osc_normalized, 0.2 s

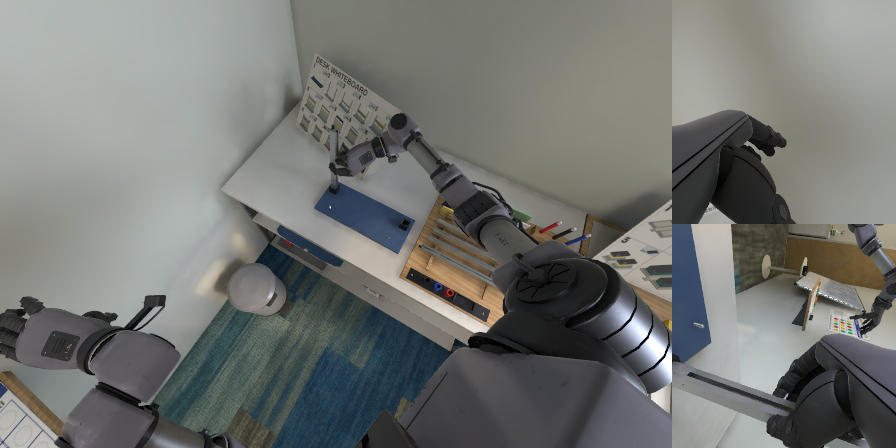R 570 -405 191, 84 26 -48, -30 95 -1, 13, tips 15 32 124, 22 61 126, 5 61 125, -12 43 55, -28 40 51. L 560 273 397, 65 28 -71, -56 -45 -69, 96, tips 15 12 123, 26 -105 124, 5 -106 125, -16 -106 122, -40 -102 103. Base. Camera 202 -41 869, 29 -28 -92, -70 -71 0

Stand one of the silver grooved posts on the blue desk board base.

[0.003, -0.003, -0.031, 0.000, 0.000, 0.000, 1.00, 0.000, 0.000, 0.000, 0.000, 0.000, 0.000, 0.000, 0.000, 0.000, 0.000, 0.000, 0.000, 0.000, 0.000, 0.000, 0.000, 0.000, 0.000, 0.000, 0.000, 0.000, -1.00, 0.000, 0.000, 0.000, 0.000, 0.000, 0.000, 0.000, 0.000, 0.000, 0.000, 0.000, 0.000, 0.000, 0.000, 0.000, 0.000, 0.000, 0.000]
